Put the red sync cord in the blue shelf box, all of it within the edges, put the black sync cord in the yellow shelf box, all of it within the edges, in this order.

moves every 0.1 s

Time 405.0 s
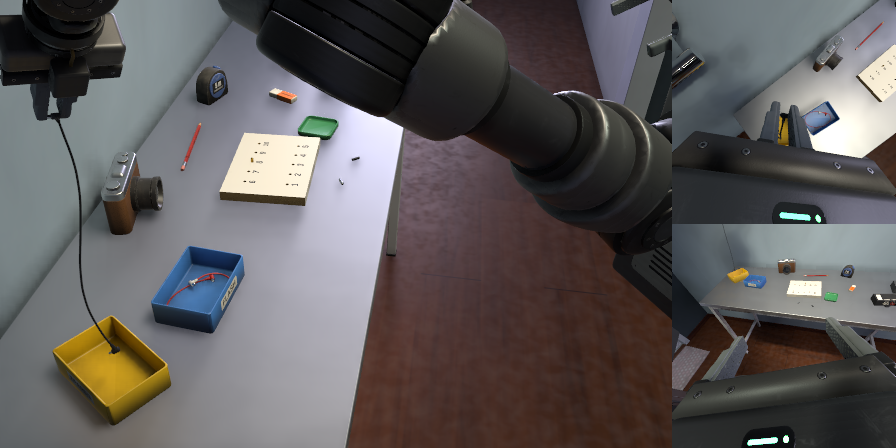C539 R613608506410542489482487597110e723611534 L425596417460585536583517552013e505545357

hold
hold
hold
hold
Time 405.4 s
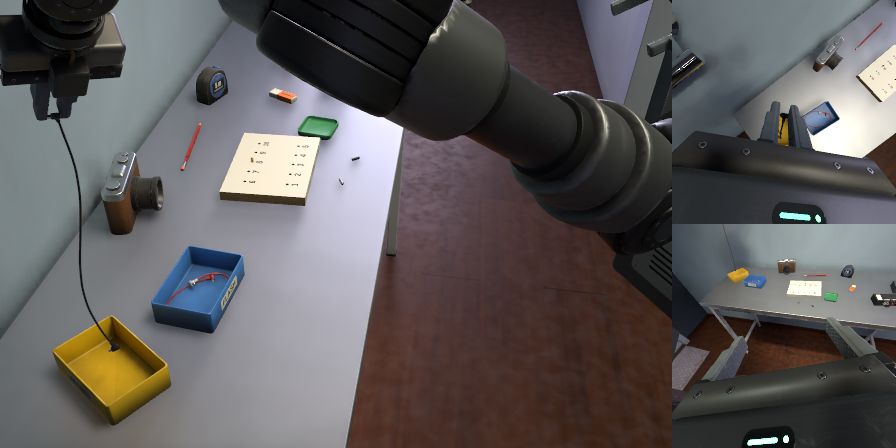C539 R613608506410542489482487597110e723611534 L425596417460585536583517552013e505545357

hold
hold
hold
hold
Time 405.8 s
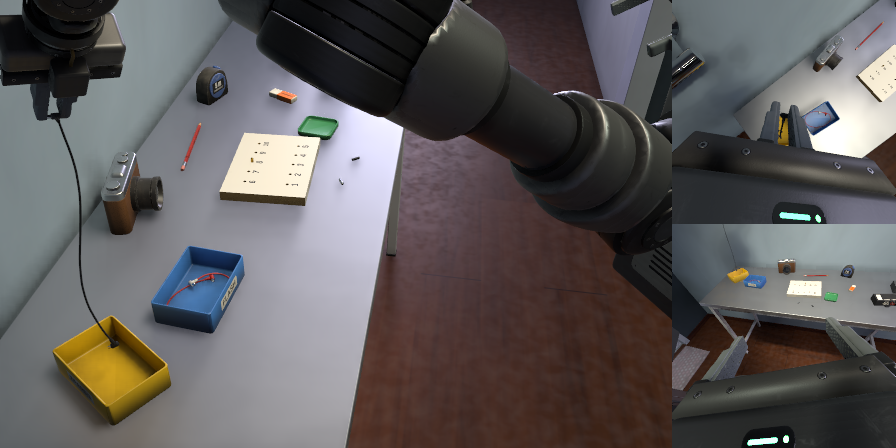C539 R613608506410542489482487597110e723611534 L425596417460585536583517552013e505545357

hold
hold
hold
hold
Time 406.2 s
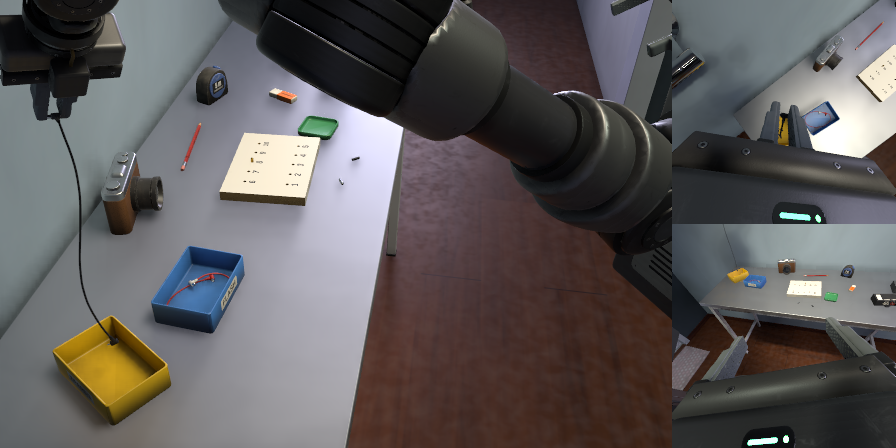C539 R613608506410542489482487597110e723611534 L425596417460585536583517552013e505545357

hold
hold
hold
hold
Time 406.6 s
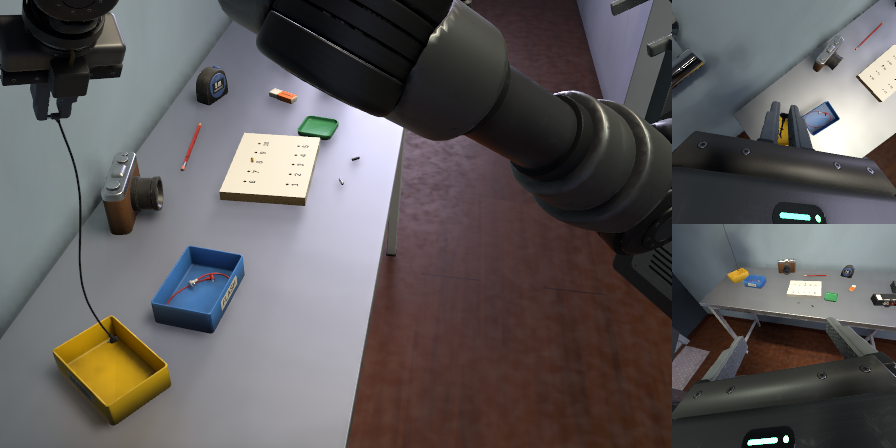C539 R613608506410542489482487597110e723611534 L425596417460585536583517552013e505545357

hold
hold
hold
hold
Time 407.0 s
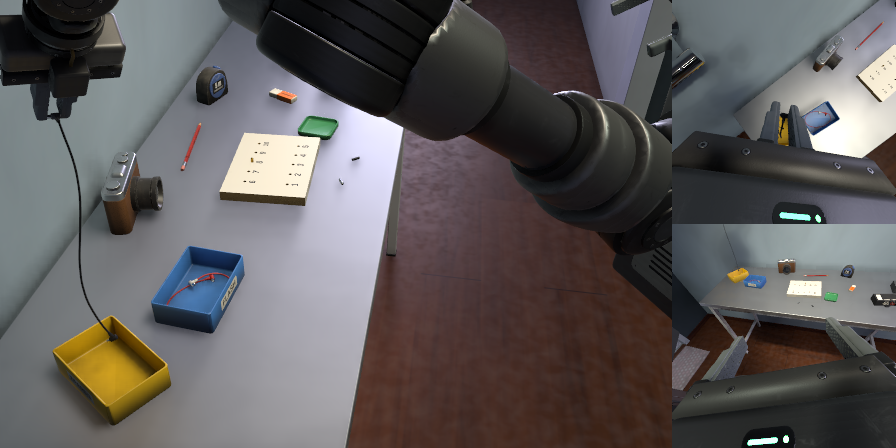C539 R613608506410542489482487597110e723611534 L425596417460585536583517552013e505545357

hold
hold
hold
hold
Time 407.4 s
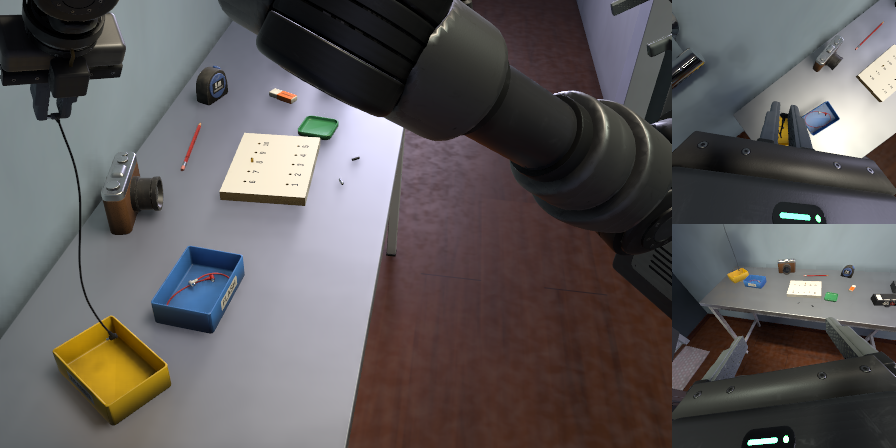C539 R613608506410542489482487597110e723611534 L425596417460585536583517552013e505545357

hold
hold
hold
hold
hold
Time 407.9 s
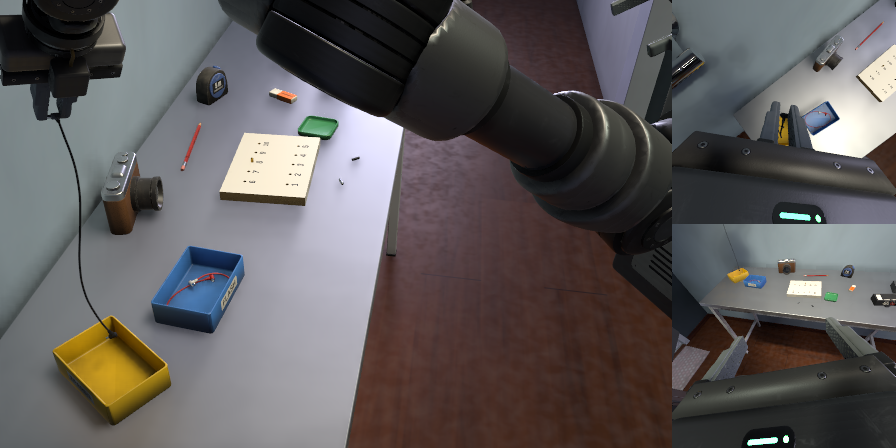C539 R613608506410542489482487597110e723611534 L425596417460585536583517552013e505545357

hold
L501510507501497498500
L502520515502494495500
L502533525503491492500
L501539526503491491500
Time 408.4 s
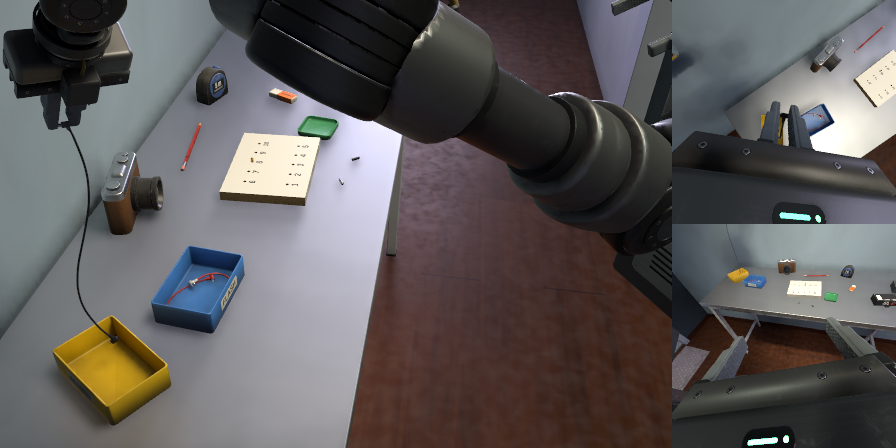C539 R613608506410542489482487597110e723611534 L425602422463586535580511558013e502548360

L498543511502495493500
L493542490501500497500
L490541474500504500500
L488540468499506502500
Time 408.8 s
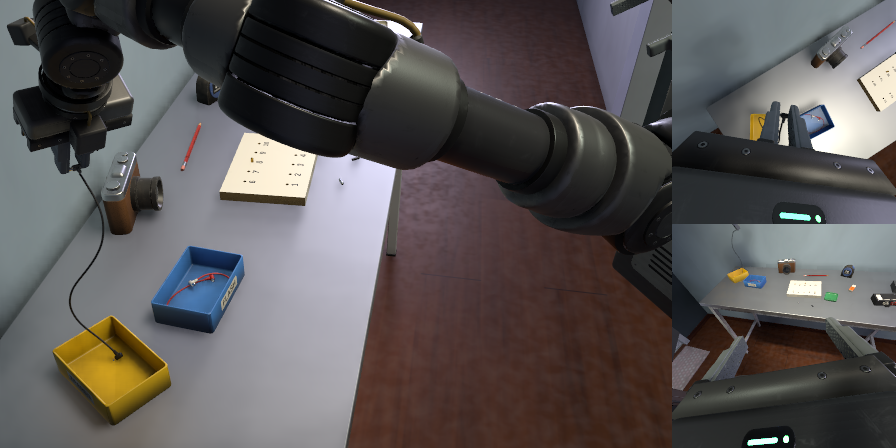C539 R613608506410542489482487597110e723611534 L423618421467587535579505561013e497557358

L488541467499507502500
L488540469499507502500
L494540471499506501500
L504539474499504500500
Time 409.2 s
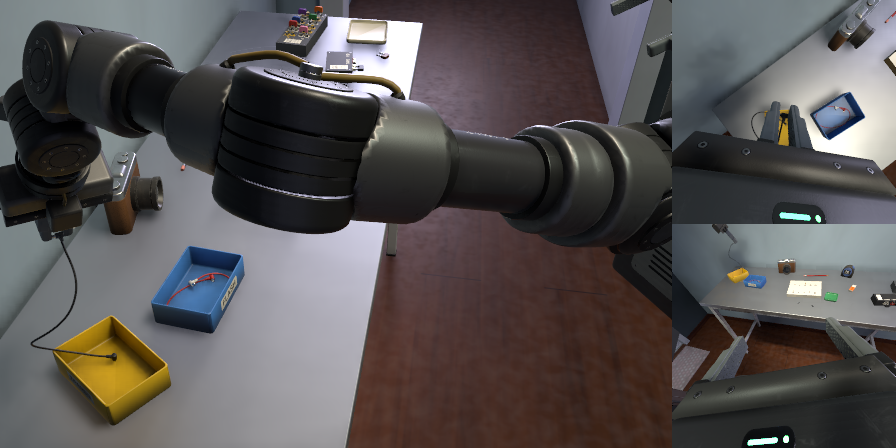C539 R613608506410542489482487597110e723611534 L419634409468587537585508553013e495567351

L520537482499502499500
L535534489499501498500
L543531494500500497500
L542530498500499497500
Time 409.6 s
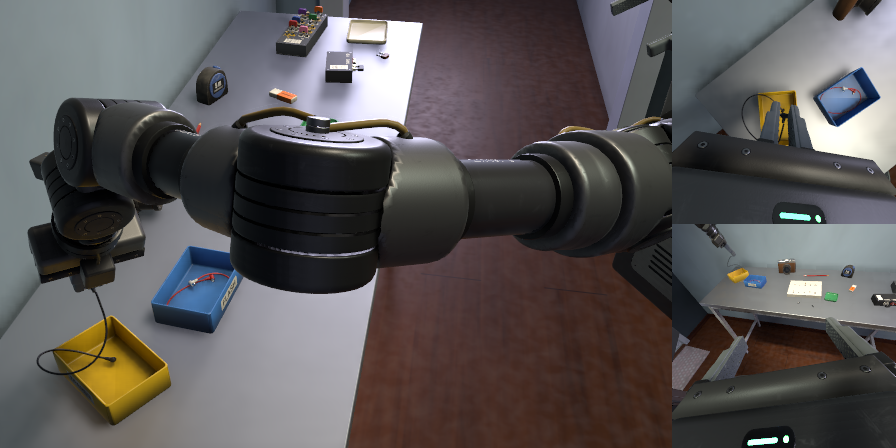C539 R613608506410542489482487597110e723611534 L430648404471588537586507551013e499571341

L531531510501497497500
L518530525501495498500
L505528538501494498500
L499525545500494499500
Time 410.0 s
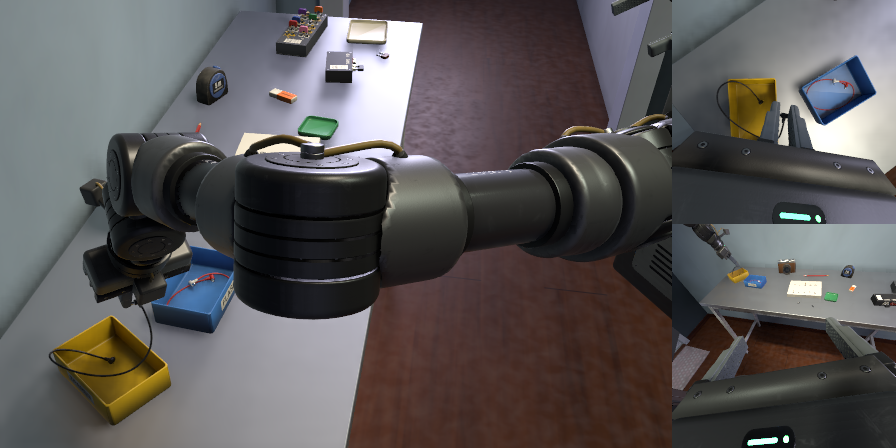C539 R613608506410542489482487597110e723611534 L438659411471589537583504556013e497576342

L498520549500495500500
L499516545
L492512519500497500500
L482510488500497500500
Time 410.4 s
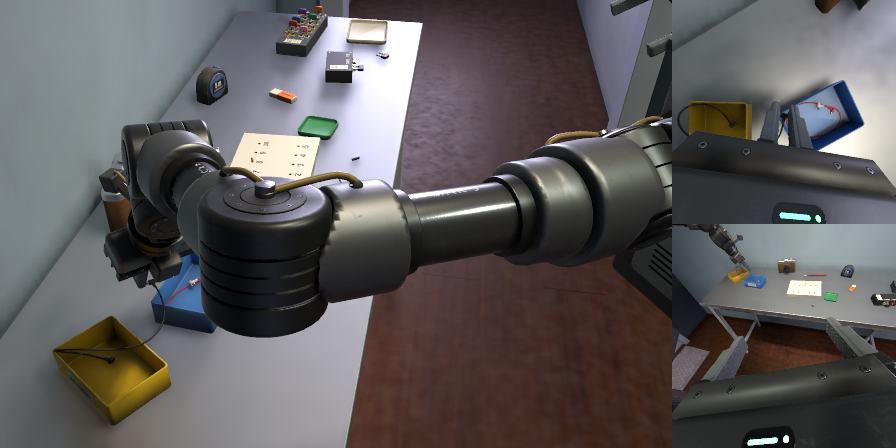C539 R613608506410542489482487597110e723611534 L437666427470589535580503560013e489590351

L475507463500497501500
L475506455500497501500
L476506455500496501500
L478508459500494500500e506494491
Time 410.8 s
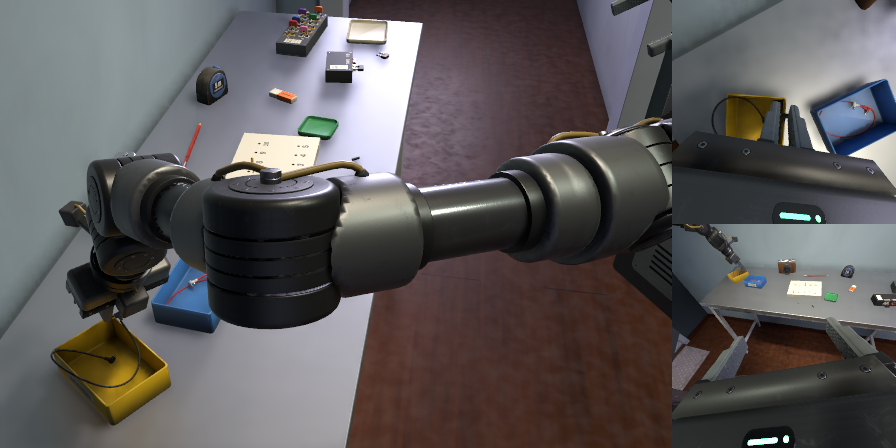C539 R613608506410542489482487597110e723611534 L428669412468589534577504564013e491584348

L485508473500489500500
L492507487501484500500
L498508497501480500500
L500509501501478500500
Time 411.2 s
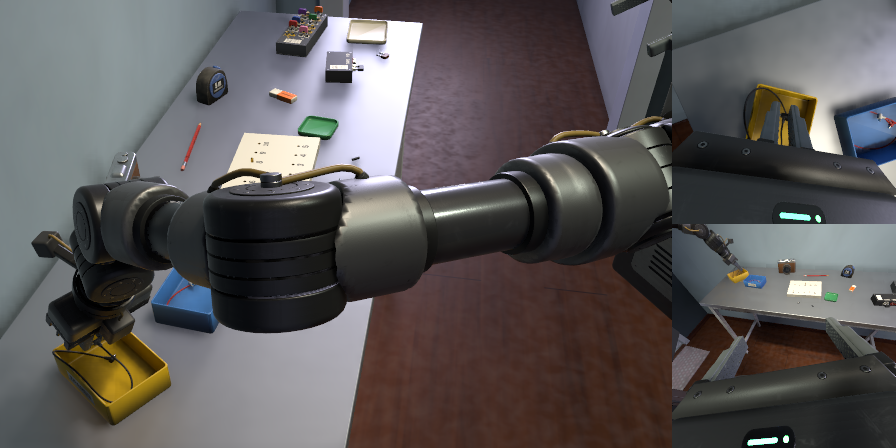C539 R613608506410542489482487597110e723611534 L423672404462588528564503577013e492585347

L501509502501478500500
L501510502502479499500
L501510501503480498500
L501509501504480498500
